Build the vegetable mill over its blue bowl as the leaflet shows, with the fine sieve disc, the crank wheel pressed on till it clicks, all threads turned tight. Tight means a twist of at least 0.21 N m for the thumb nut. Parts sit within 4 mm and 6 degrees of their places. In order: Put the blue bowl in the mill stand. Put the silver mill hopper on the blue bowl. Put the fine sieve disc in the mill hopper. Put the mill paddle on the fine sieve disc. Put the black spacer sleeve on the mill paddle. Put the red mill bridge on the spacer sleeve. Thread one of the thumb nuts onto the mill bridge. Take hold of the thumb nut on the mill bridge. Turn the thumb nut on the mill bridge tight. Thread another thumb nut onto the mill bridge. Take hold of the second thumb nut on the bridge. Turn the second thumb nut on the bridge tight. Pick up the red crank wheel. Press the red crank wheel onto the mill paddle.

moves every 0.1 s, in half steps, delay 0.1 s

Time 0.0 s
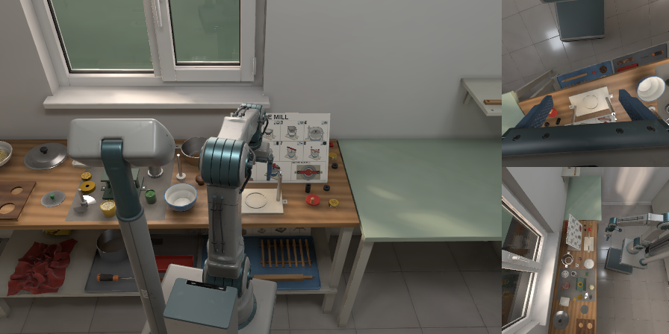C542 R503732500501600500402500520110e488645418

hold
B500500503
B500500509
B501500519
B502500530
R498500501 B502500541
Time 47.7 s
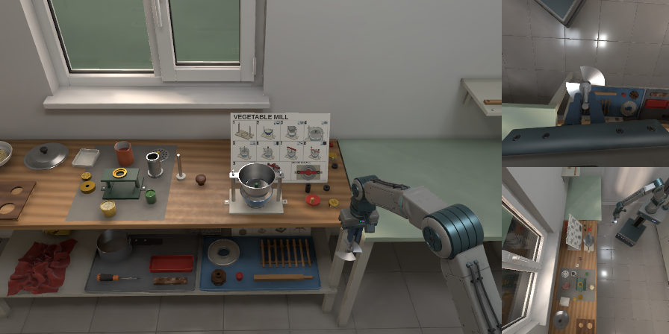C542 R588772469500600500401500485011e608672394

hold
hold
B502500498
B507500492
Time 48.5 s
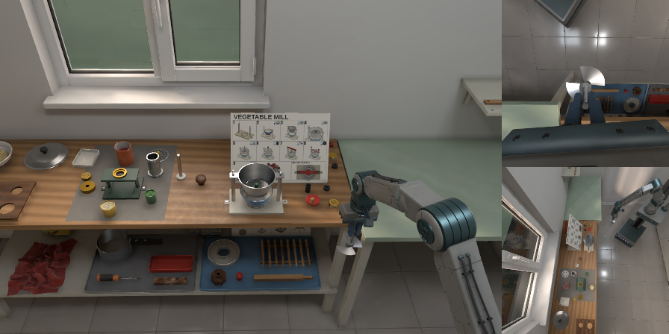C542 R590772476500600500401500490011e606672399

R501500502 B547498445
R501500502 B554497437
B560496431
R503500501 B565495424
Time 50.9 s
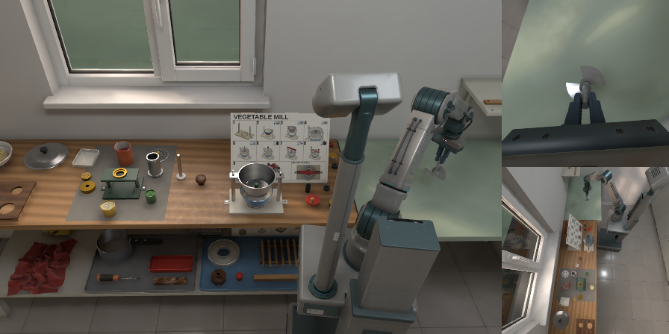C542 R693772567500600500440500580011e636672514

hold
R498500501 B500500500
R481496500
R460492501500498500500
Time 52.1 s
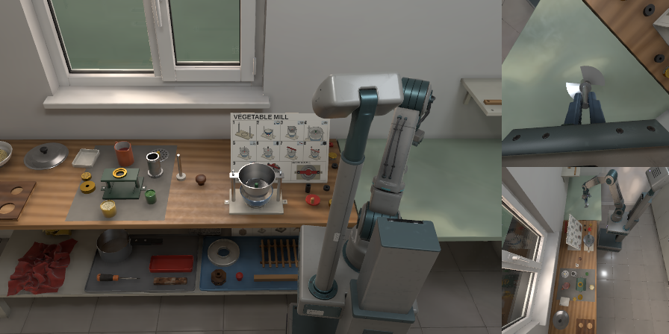C542 R649765568500600499425501566011e615658505

R365476497501474502500
R363476496498472501500
R362476494498472501500
R365478495498472501500
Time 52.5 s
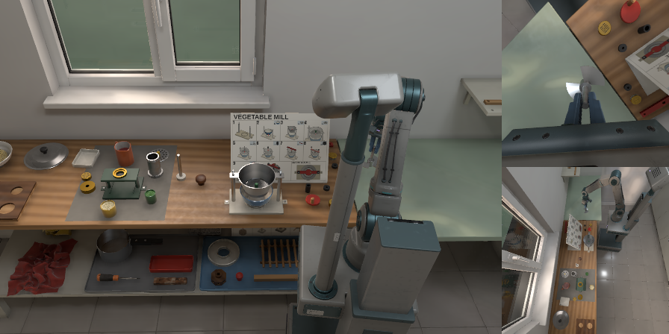C542 R621760568501600499414501551011e605653498

R366478492501472502500
R365476491500472500500
R364476487500472500500
R366476486498472501500
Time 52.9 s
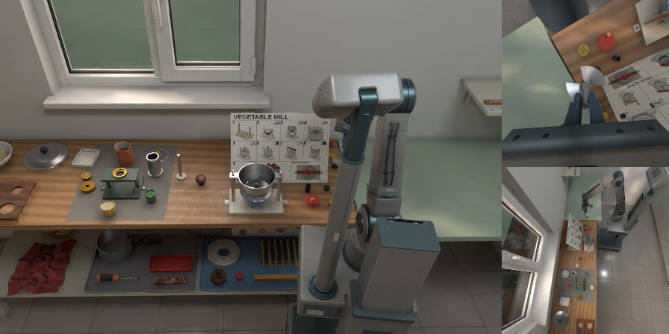C542 R594755566501600499406501533011e598651493

R367476484499472503500
R366476480501472502500
R366478475500472500500
R367478473500474500500
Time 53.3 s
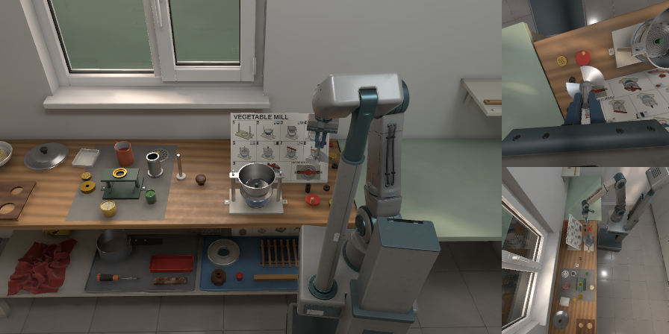C542 R566751563501600499401501514011e592650491

R368480470498476501500
R368484468499476503500
R366494469501476502500
R368506470501478502500
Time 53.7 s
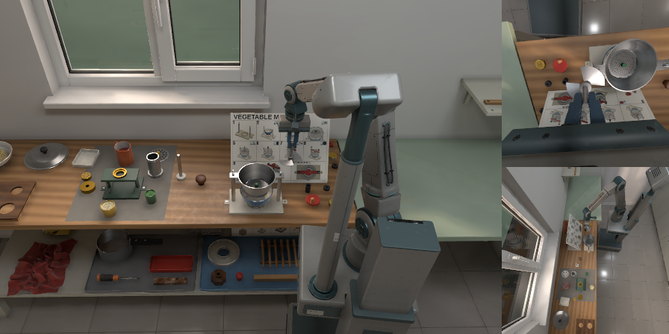C542 R539747557501600499400500496011e585652492

R377526469500480500500
R391544473500484500500
R419560480500488500500
R452566490501492502500
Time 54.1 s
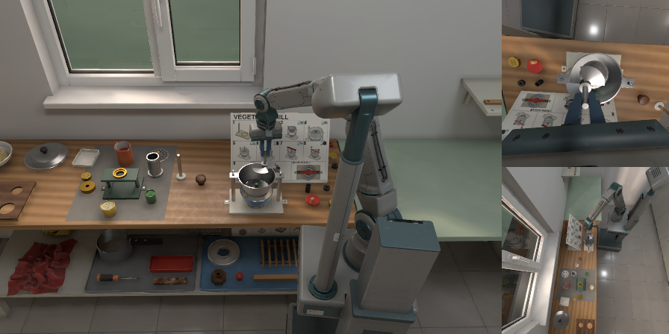C542 R515754552501600499401501483011e574657498

R479556495
R493538498
R500516500500500500500
R503506501
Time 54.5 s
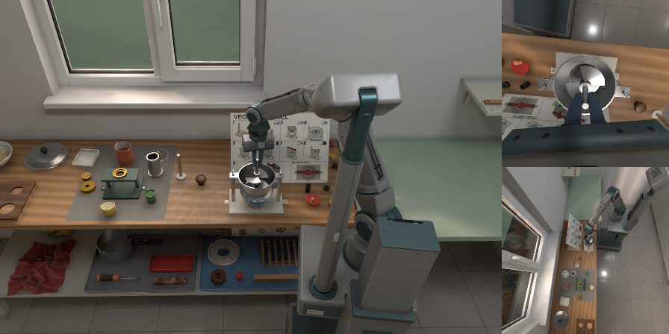C542 R510764551500600499402500481011e568661502

hold
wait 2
R499510504
R499524509
R500536511503500501500
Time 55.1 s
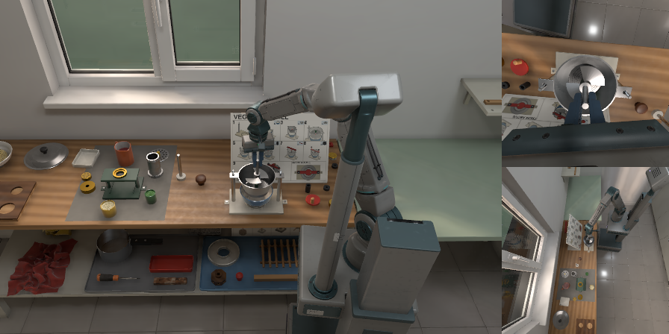C542 R511764551501600499402500481011e568661503

R499536509
R501530504
R501522502
R500520500
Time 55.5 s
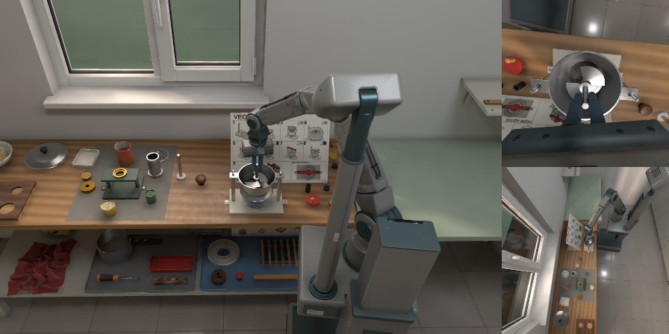C542 R510771553500600500402500481011e566664506

R499522498
R500522500
R500518500
R502510499
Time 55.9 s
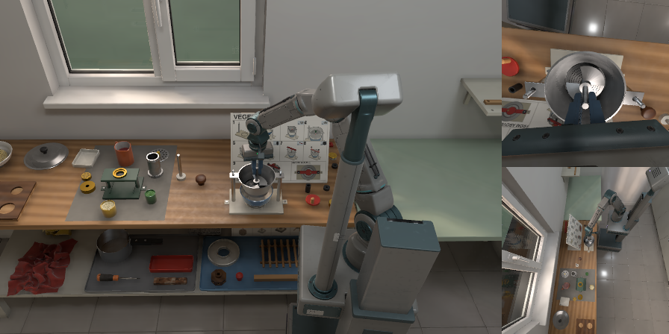C542 R510776553500600500402500480011e565666507

hold
R500500500
hold
hold
R500500500500500500517
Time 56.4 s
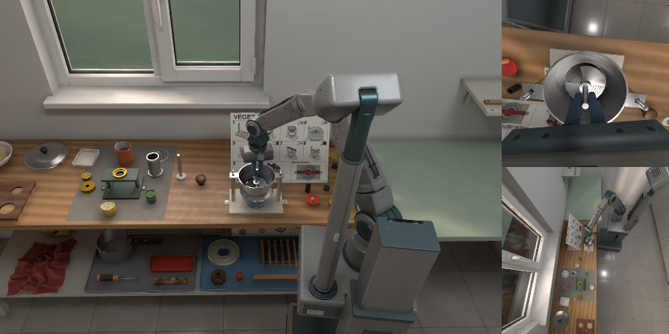C542 R510777553500600500402500481011e564666508

hold
hold
hold
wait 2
R502484499
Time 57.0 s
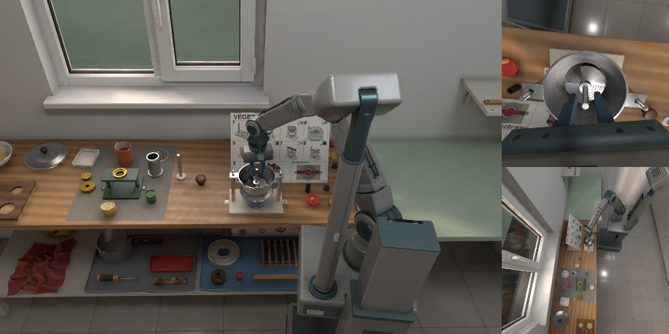C542 R510778553500600500402500481028e564666508

R502466499
R504452501
R515450505
R543460512
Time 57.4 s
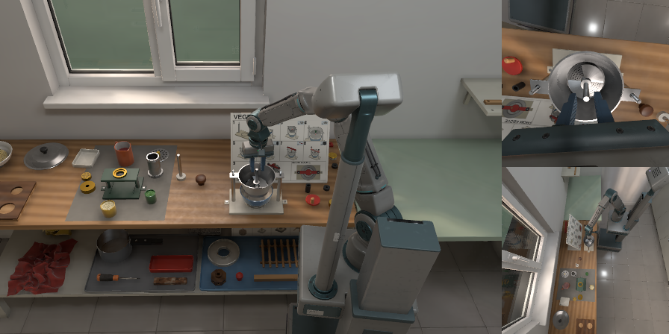C542 R511771553500600500402500481028e566664506

R571474521500502500504
R595490528
R604500531500502500504
R609508531
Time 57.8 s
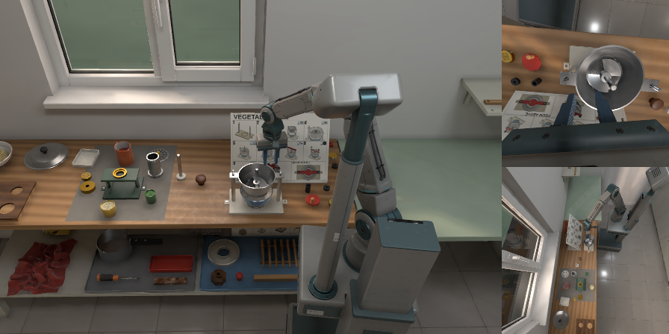C542 R526766557500600500402500481035e574660503

R609514531500502500505
R606524530
R602536530500502500503
R592554527500502500500
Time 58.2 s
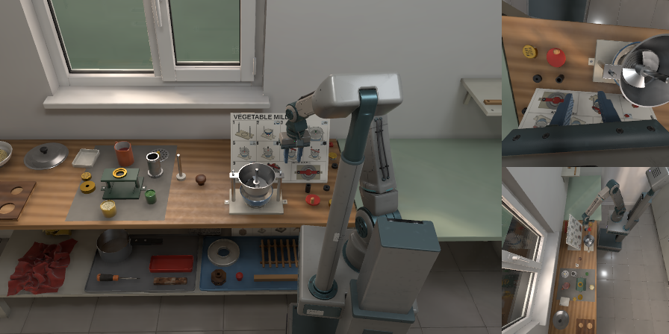C542 R548770563500600500402500482043e583657503

R581570524499504498503
R564586520
R548594515500502500500
R531592508
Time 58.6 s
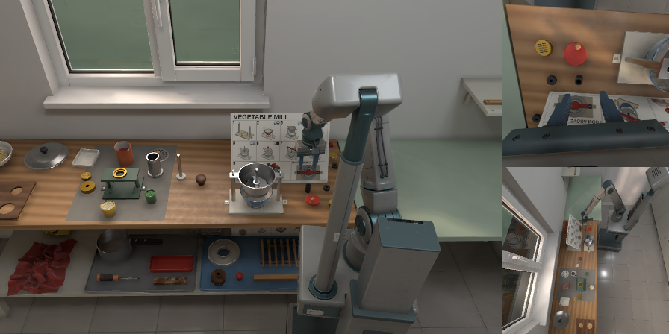C542 R563785568500600500401500484046e587661511

R518580502
R506556500
R502536499
R501518502
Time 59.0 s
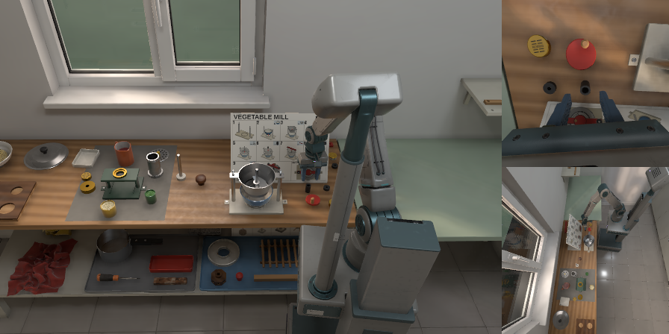C542 R566799568500600500401500484046e586669521

R500506500
hold
hold
hold
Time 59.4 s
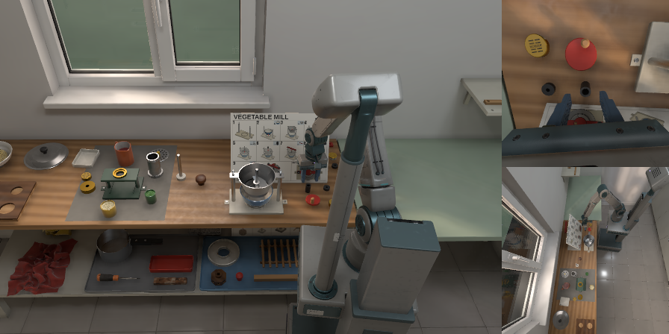C542 R566801568500600500401500485046e586670522

R499516503
R499534504
R499550504
R499550504
